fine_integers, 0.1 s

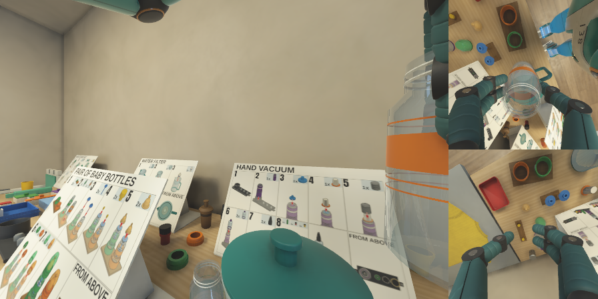R 449 -282 1108, 1 0 -100, 36 93 0, 30, tips 0 -24 145, 12 23 147, -12 23 147. L 317 -34 1114, 3 2 -100, -87 50 -1, 50, tips 0 34 145, 12 -33 146, -12 -33 147. Base. Head 28 0. Camera 187 43 1097, 88 47 0, 47 -88 0
44862,-28220,110788,5777,30826,-11,2976,0,-2400,14545,1151,2286,14679,-1152,2287,14679,31731,-3409,111438,-15519,26910,108,4978,0,3370,14532,1151,-3298,14648,-1151,-3339,14658,0,0,0,4942,-4

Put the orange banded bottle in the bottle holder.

44877,-28209,110779,5776,30824,-3,2988,0,-2429,14552,1152,2310,14698,-1151,2310,14698,29946,-6649,106938,-13518,28061,71,3517,0,1719,14153,1152,-2053,14382,-1151,-1993,14386,-3,-12,0,4942,-8
